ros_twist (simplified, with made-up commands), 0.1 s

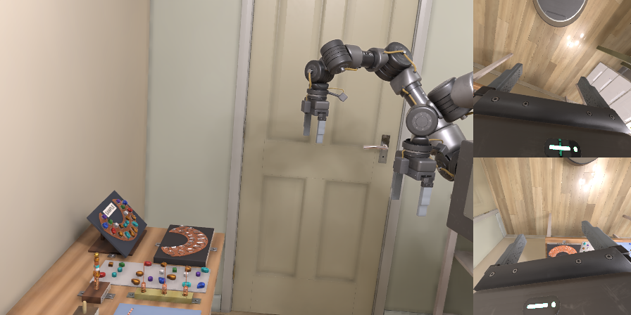R 478 -445 384, 0 0 -100, 0 100 0, 110. L 387 6 310, 0 0 -100, 0 100 0, 110. Base. Camera 1056 1035 670, -21 -95 -23, -98 20 7

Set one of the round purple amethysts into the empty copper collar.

right_twist: {linear: {x: -0.008, y: -0.008, z: -0.003}, angular: {x: 0.00, y: 0.00, z: 0.00}}
right_gripper: {position: 0.110}
left_twist: {linear: {x: 0.000, y: 0.000, z: 0.000}, angular: {x: 0.00, y: 0.00, z: 0.00}}
left_gripper: {position: 0.110}
cmd_vel: {linear: {x: 0.205, y: -0.004}, angular: {z: -0.51}}
